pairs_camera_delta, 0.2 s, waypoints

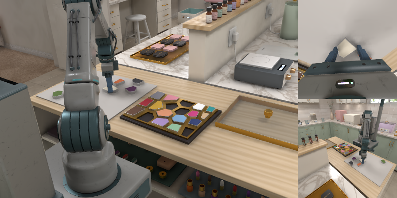R -170 -57 1358, 6 88 47, -11 -46 88, 63. Camera 609, -5 -88 -47

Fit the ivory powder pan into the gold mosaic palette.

position x=+0 y=-1 z=+0 grip=-10
